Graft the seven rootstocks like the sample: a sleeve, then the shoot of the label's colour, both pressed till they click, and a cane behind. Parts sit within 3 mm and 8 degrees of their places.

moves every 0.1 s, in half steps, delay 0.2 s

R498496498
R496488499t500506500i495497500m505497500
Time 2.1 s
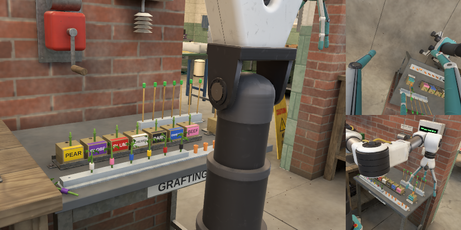C515 R618510539500600500413500450175t500404700i583548700m417548700e667443461

R493474503t500512500i490494500m510494500
R483466518500498500500t500512500i490494500m510494500
R468470536500492500500t500511500i491495500m509495500
R447492538500484500500t500511500i490495500m510495500
R424520531500474500500t500511500i490495500m509495500
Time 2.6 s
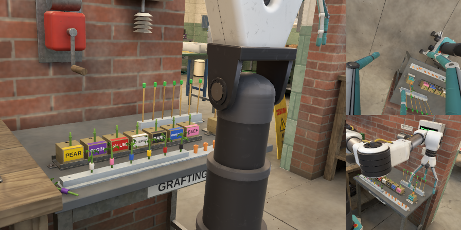C515 R617507540500600500413500450157t500415700i574542700m426542700e667443463

R410546506500466500500t500511500i491495500m509495500
R404562481500458500500t500511500i491494500m509494500
R405572463502454500500t500511500i491494500m509494500
R410572454502450500500t500511500i490494500m510494500
R415572450502450500500t500511500i490495500m510495500
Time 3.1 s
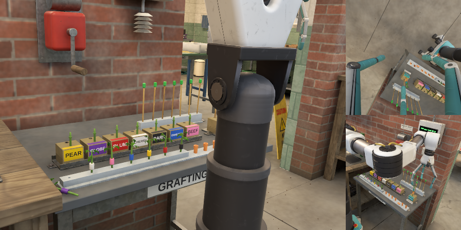C515 R604511544500600499423500436123t500433700i559534700m441534700e662446474

R419568451500450500500t500511500i490494500m510495500
R422566453500450500500t500511500i490494500m510494500
R424564454500448502500t500512500i490494500m510494500
R426564456500448502500t500512500i490494500m510494500
R428562456500450502500t500512500i489494500m510494500
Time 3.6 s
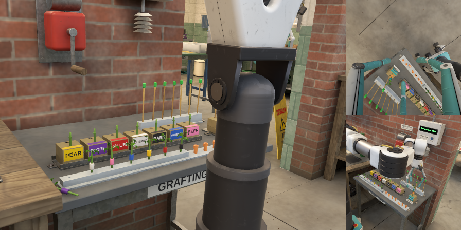C515 R587527535501600500451500413083t500453700i542524700m458524700e659449479

R426562456500450500500t500512500i489494500m511494500
R428562456500450500500t500513500i489494500m511494500
R428562456500450500500t500512500i489494500m511494500
R428562456500450500500t500506500i495497500m510494500
R426562456500450500500t500504500i495497500m505497500
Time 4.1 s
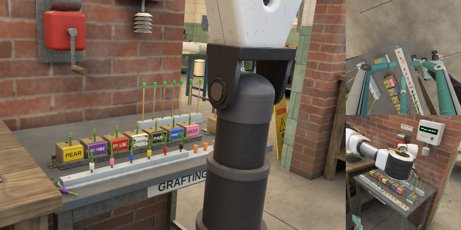C515 R574538528501600500480500402048t500472700i527516700m473516700e654455487

R426564456500450502500t500504499i496497499m504498499e459538540
R424564456500448502500t500511497i487493496m510494496e455544540
R422566453502448502500t500499500i499499500m501499500e451546539
R419570451502448500500t500496501m498501501
R417574449502450500500
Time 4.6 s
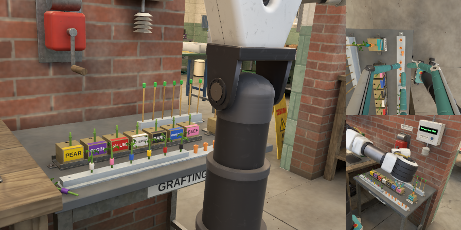C515 R558552520500600500517500402017t500486698i513508698m487508698e646463495

R411578448500450500500
R405582445500452500500
R404586442500458500500
R404586442500468502500
R415580448500478502500
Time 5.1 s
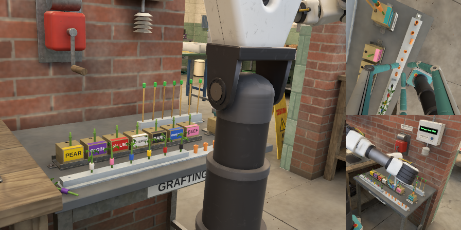C515 R542568510501600500549499413028t500479700i518510700m483510699e632476504

R432570457
R454556471
R476546482
R489530492502500500500
R497518495
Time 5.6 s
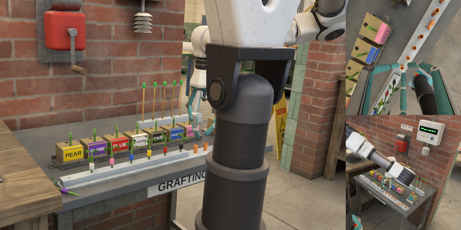C515 R528581502500600499559499420028t500479700i518510700m483510699e617490508

hold
hold
hold
hold
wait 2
R499494496
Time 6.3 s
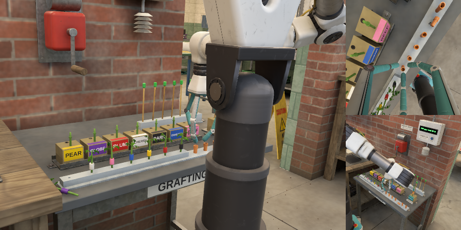C515 R527586502500600500559500420028t500479700i518510700m483510699e615493507

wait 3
R498498498
hold
hold
R495498491
R492498487
R489498482
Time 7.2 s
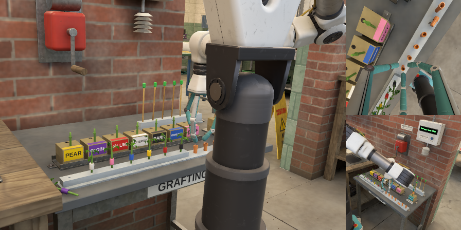C515 R527585502500600500559500420028t500479700i518510700m483510699e615493507

R489498482
hold
hold
hold
hold
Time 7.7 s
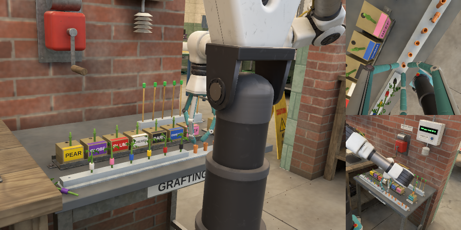C515 R525585499500600500559500420028t500479700i518510700m483510699e614494507

R499520496t500503500i497499500m502499500
R499540496t500505500i495498500m504498500
R501554496t500505500
R500550498t500505500i496497500m504498500
R500532500t500505500i496497500m504498500
R498516498t500505500i496497500m504498500
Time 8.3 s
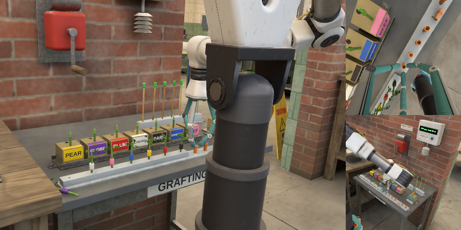C515 R525590499500600500560500420020t500484700i514508700m486508699e613496506

Rt500505500i495497500m504497500
Rt500505500i499500500m504497500
Rt500500499m504497500
R501496496t500499499i500500499m504498500
R501480496t500505498i492495497m504498498
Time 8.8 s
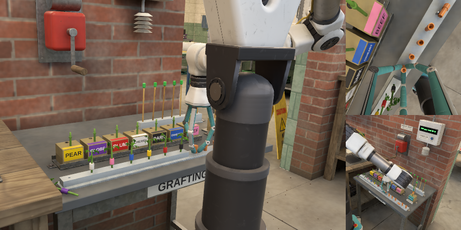C515 R525594499500600500559500420009t500490700i510506700m491505699e612498506

R498458498t500511497i487492495m508496496
R494422497m508496496e509462518
R487392494m509495496
R471372491t500507498
R452370482
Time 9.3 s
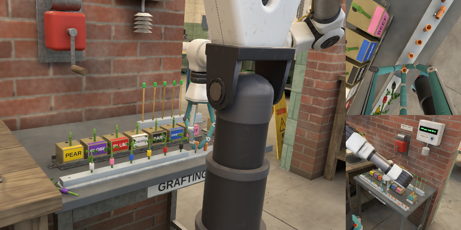C515 R525589499500600500559500420006t500492699i510506700m493504699e613496506

R423392474
R398422464
R377456457
R364478452
R356490451
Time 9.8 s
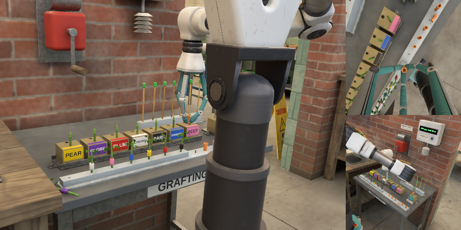C515 R515568496500600500559500420006t500491699i510506700m493504699e604490513

R354496449
R354498451
R354498449i489491495m510496496
R356500449
R354498449
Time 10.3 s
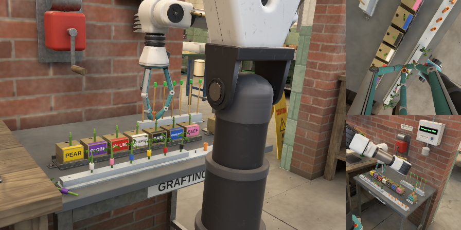C515 R488565487501600500559500420006t500491699i510506700m493504699e574496514

R354498451
R354498451
R356500451
R362500450
R377502457
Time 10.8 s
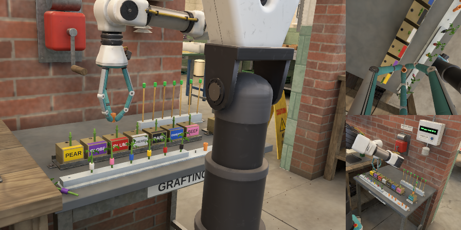C515 R463565479501600500559499420006t500491699i510506700m493504699e545497508

R398506464t500509497i487492495m511495496
R431514475t500510497i486491495
R460518484
R483516491
hold
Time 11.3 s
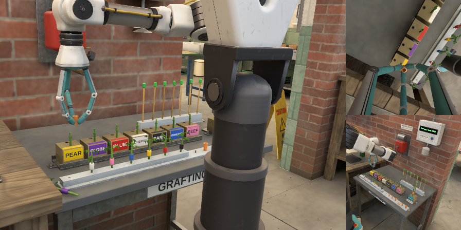C515 R437567470501600500560499420006t500492699i510506700m493504699e524495497

R498502498
hold
hold
R498506498
R499516496
R499524496
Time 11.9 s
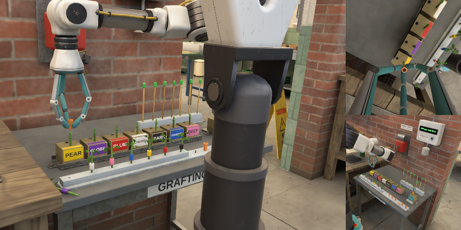C515 R435569469500600500559500420006t500492699i511506700m493504699e523496495

R499526496
R499524496
R501520496t501509497i485491494m511494495
R499514496
hold
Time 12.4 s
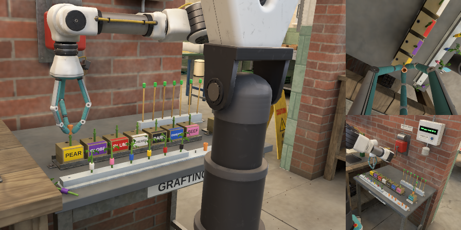C515 R434573469500600500559500420006t500492699i511506700m494505699e523497494

hold
Ri484491493m512494495
Rt501510497i483490493m513494495
Rt501510496
Rt501508497i488493495m510495496
Rt500503499i496497499m503498499
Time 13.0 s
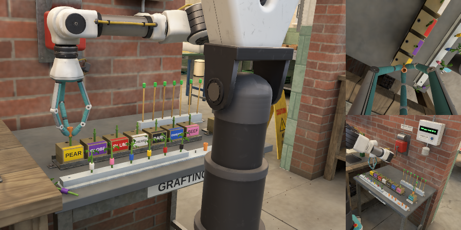C515 R434574469500600500559500420006t500492699i510506700m494504699e523498494

Rt500499500i501500500m499500500
Rt500498500i501501500m499501500
Rt500498500i501501500m498501500
Rt500498500i501501500m498501500
Rt500494500i504503499m495503500
Rt500491500i507504499m492505500
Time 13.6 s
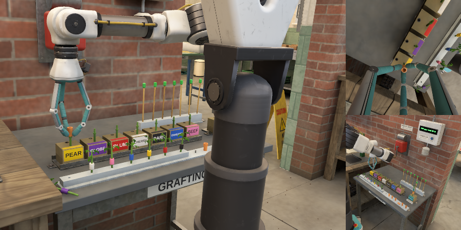C515 R434575469500600500560500420010t500490699i513507700m492505699e522498493

Ri504502499m492504500
hold
hold
R500496498
R500494498
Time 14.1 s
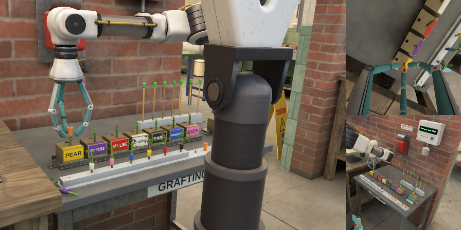C515 R434575469500600500559500420027t500480699i518511699m484510699e523498493

R500484498
R500474498
R503464492
R508462487
R516470478
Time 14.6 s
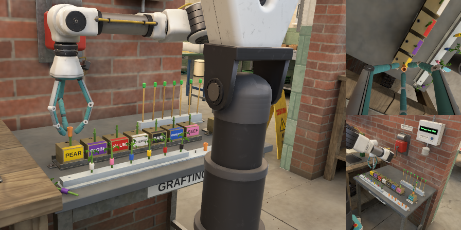C515 R434572469500600500559500420028t500480699i518510699m482510699e523497494

R520480473
R518492476
R513504484
R505514491
R503522494
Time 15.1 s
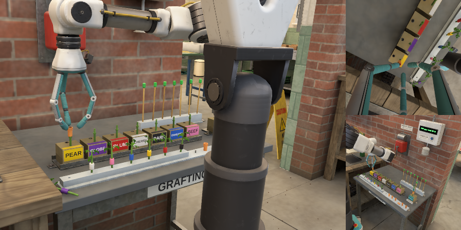C515 R437568466500600500560500420028t500480699i518510699m482510699e524497496

R501534496
R501542496
R501542496t500498501
hold
Rt500494504
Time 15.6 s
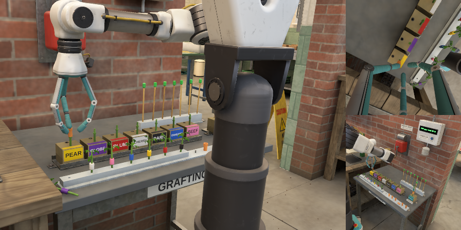C515 R437571466499600501559502419025t500484697i518510699m482510699e524498495

Rt500492505
Rt500491506
Rt500489506
Rt500488506
Rt500487506
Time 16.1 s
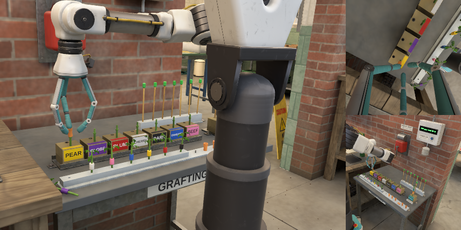C515 R437571466498600502559503419024t500485696i518510699m482510699e524498495

R503534492
R503540492
R503546492
R503548492t500487506
hold
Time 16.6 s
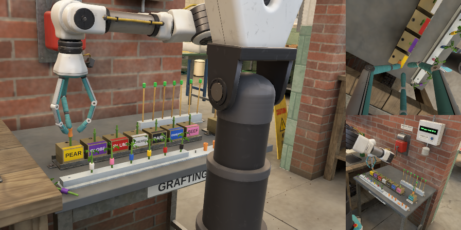C515 R437571466498600502559503419025t500484697i518510699m482510699e524498495

Rt500486506
hold
Rt500485506
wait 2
R503546492t500485506
Rt500484506
R503550492
R503556494
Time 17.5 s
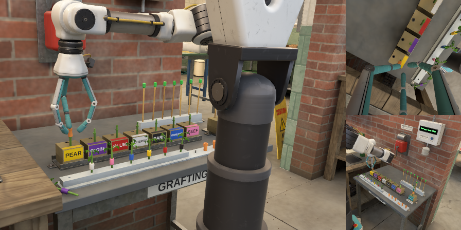C515 R437571466497600503559504419025t500484697i518510699m482510699e524498494

Rt500484506
hold
R503556492
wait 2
R503532492
R503508492
R503492494t500483506
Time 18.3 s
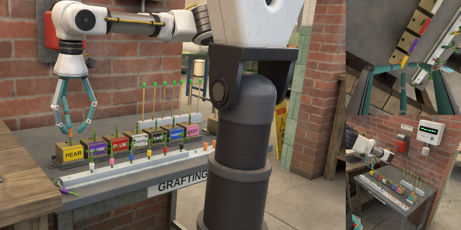C515 R437571466496600503559505419025t500485697i518510699m482510699e524499494

R501482496
R498482498
hold
Rt500493501
Rt500501500
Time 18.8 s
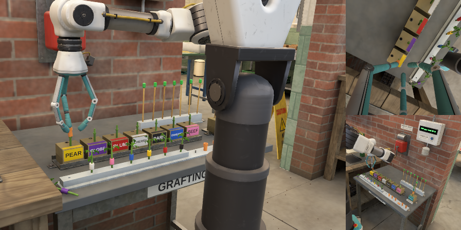C515 R438569465500600501559501419031t500475701i518510699m482510699e524497495

R502498498t500509497
Rt500510497
Rt500507498
hold
hold
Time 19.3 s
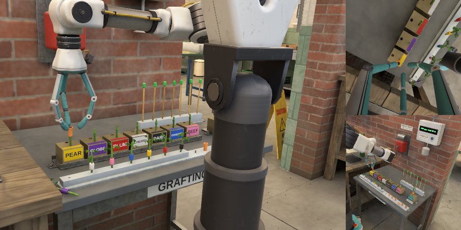C515 R438568465500600500559500420030t500476700i518510699m482510699e524497496

R501500496
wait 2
R498484500
R493472503
R485476516
R478494525
R480516523
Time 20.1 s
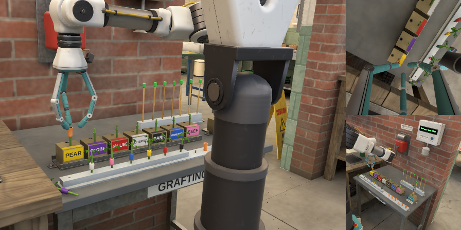C515 R438567465500600500559500420029t500479700i518510699m482510699e524496496

R487528516
R495524505
R498514500
hold
hold
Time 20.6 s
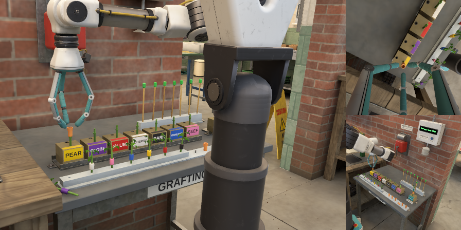C515 R435568469500600500559500420029t500479700i518510699m482510699e523496495

hold
R501512496t500503500i498499501m501499501
R500526498t500505500i496498501m503498501
R500534498t500505500i496498500m504498500
R498532498t500505500i495497500m505497500
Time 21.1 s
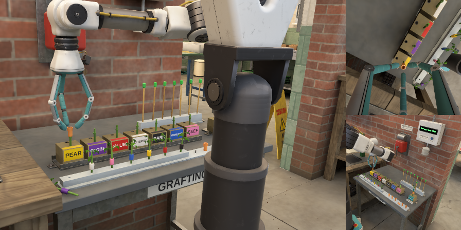C515 R435569469500600500559500420028t500480700i518510699m482510699e523496495

Rt500505500i495497500m505497500
Rt500505500i495497500m505498500
Rt500505500i495497500m505497500
Rt500502500i499499500m505497500
Rt500500499m505497500
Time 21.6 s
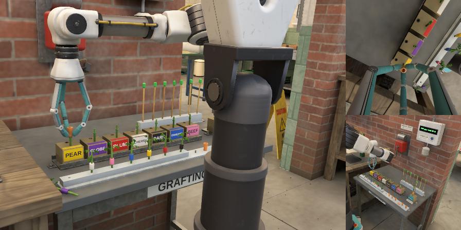C515 R435575469500600500559500420010t500489700i510506700m490506700e523498494

Rt500504498i495497497m504498498
R500496498t500509497i489494495m508496496
R500492498t500510497i487493495m509495495
R500490498
R499488496
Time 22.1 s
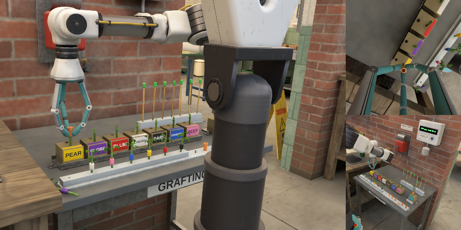C515 R435575469500600500559500420007t500490699i510506700m492505700e523498494

Ri489492496
hold
R500500498
R500506498
R500508498
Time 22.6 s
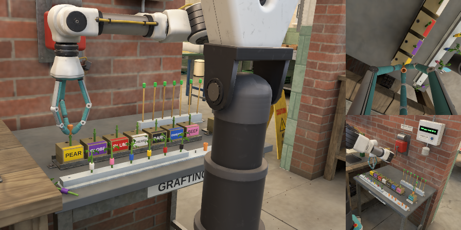C515 R435573469500600500559500420007t500490699i510506700m493504699e523498494

R500510498
hold
hold
hold
hold
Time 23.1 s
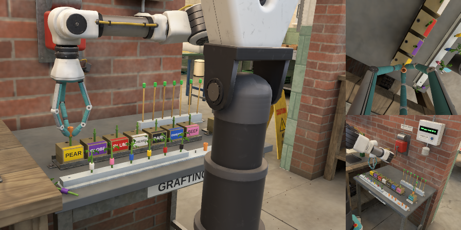C515 R435575469500600500559500420007t500490699i510505700m493504699e523498494

Rt500504499i494496498m505497498
Rt500500501i500500501m500500501
Rt500499500i501500500m499500500
Rt500499500i501501500m499501500
Rt500498499i502501499m498501499
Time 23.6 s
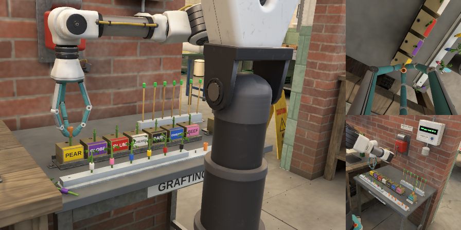C515 R435575469500600500560500420009t500489700i510506701m492505700e523498494

Rt500497500i502501500m498501500
Rt500492500i507504500m492505500
hold
Rt500495500
Ri501501499
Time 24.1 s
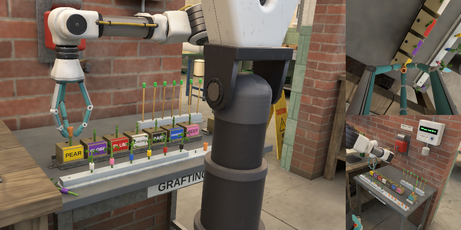C515 R435575469500600500559500420021t500483700i515509700m486508699e523498494

Rm499500500
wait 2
R499496496
R499490496
R499478496
R501468494
R505462491
R513466484
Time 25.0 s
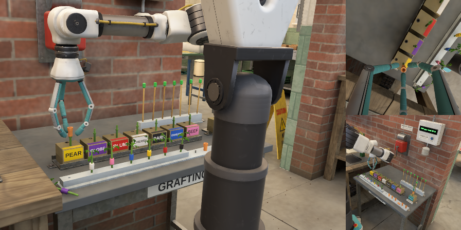C515 R435574469500600500559500420028t500480700i518510699m483510699e523498494

R518474474
R518488474
R513498480
R508510487
R503518494
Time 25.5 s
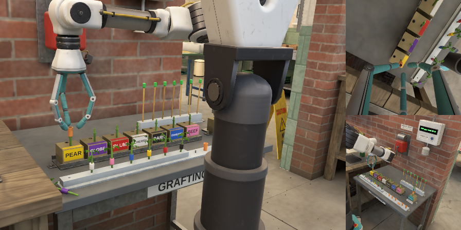C515 R437568467500600500560500420028t500480700i518510699m483510699e524497495

R501528496
R498538498
R501544496
Rt500497502
Rt500494503
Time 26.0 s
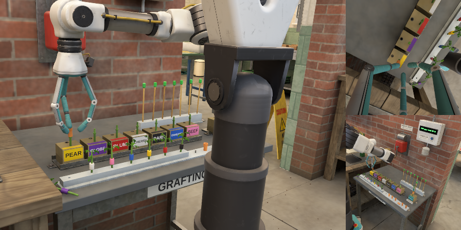C515 R438570465500600500559500420027t500482699i518510699m483510699e525498495

Rt500493504
Rt500491505
Rt500490506
hold
Rt500488506
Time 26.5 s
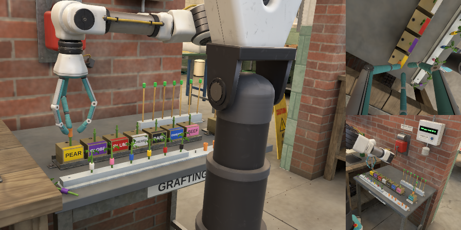C515 R437571466498600502559503419025t500485696i518510699m483510699e524498495

R503536492t500488506
R503538492
R503544492
R503548492
hold
Rt500487506
R503548492
